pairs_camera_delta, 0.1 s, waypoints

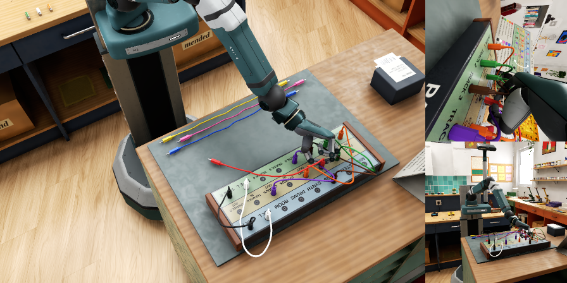R 307 66 1226, 16 98 8, 98 -15 -11, 1, tips 16 35 107, 18 57 109, 6 45 63. Base. Camera 1147, -7 -58 -81

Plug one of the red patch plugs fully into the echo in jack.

position x=+3 y=-3 z=+12 rotation rx=+5.9 ry=+0.5 rz=+1.5 grip=-1 thumb thumb_x=+3 thumb_y=+11 thumb_z=-6 index index_x=+2 index_y=-11 index_z=-7 middle middle_x=+0 middle_y=-1 middle_z=+1 | base forward=+0 left=+0 turn_left=+0.1
